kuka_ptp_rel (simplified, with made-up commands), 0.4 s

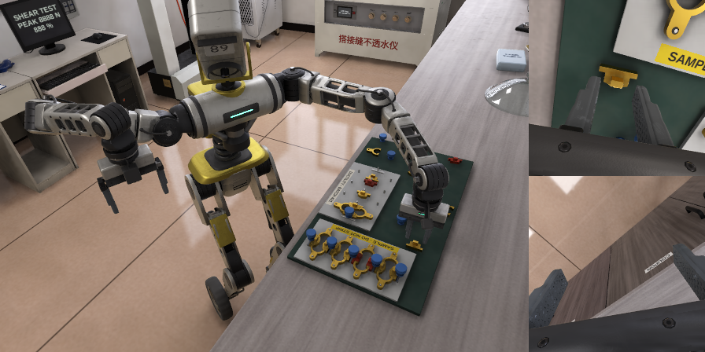R joints 12 115 13 117 -56 100 -149, 292 -362 297, 0 0 -100, 0 100 0, 110. L joints 91 28 -105 49 -80 80 -38, 595 265 57, 0 0 -100, -85 -52 0, 34. Torso joints 360. Base. Camera 1043 -392 881, -70 34 -63, 49 87 -8

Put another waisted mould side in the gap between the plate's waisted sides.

L: PTP_REL {A1 -2.02, A2 -0.62, A3 -0.13, A4 -1.21, A5 -0.35, A6 -1.74, A7 -0.40}
L: GRIP(26.2)
